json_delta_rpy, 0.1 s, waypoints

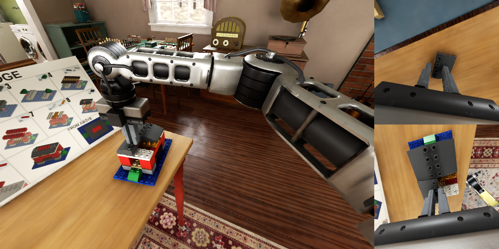R 466 34 113, 0 1 -100, -46 -89 0, 9. L 379 670 32, 0 0 -100, 26 -97 0, 26. Base. Camera 123 -24 408, 76 -22 -62, -28 -96 0

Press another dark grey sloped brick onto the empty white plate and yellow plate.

{"right": {"position": {"x": -0.1, "y": -0.1, "z": 0.0}, "rotation": {"roll": -0.2, "pitch": -0.1, "yaw": -0.8}, "grip": 0.13}, "left": {"position": {"x": 0.0, "y": -0.1, "z": 0.0}, "rotation": {"roll": 0.1, "pitch": 0.5, "yaw": 0.0}, "grip": 0.00}, "base": {"forward": -0.4, "left": 0.0, "turn_left": 0.0}}
